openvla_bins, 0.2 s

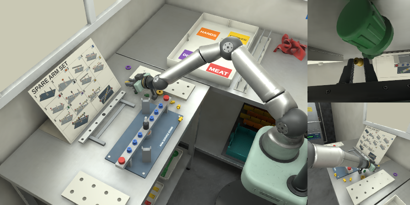R -129 -105 1563, -73 -4 69, -56 60 -56, 20. Camera 1089, 0 -68 -73

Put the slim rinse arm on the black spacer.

129 132 131 128 128 128 1
